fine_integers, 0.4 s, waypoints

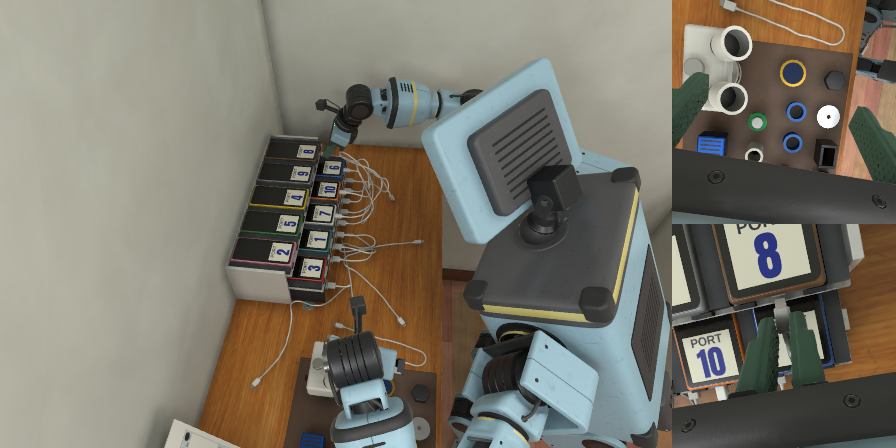R 740 -229 155, 44 16 -89, 34 -94 0, 11. L 335 335 278, 11 -40 -91, -97 -25 0, 110. Base. Camera 181 655 1125, 33 -53 -78, -88 -47 -5
73976,-22946,15468,-29279,-5103,-7202,1069,33524,33527,27844,22499,-17435,4848,10962,0,0,0

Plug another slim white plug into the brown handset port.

75411,-22380,15488,-29260,-5106,-7222,0,33531,33534,27838,22500,-17432,4846,10962,-7,-6,-3
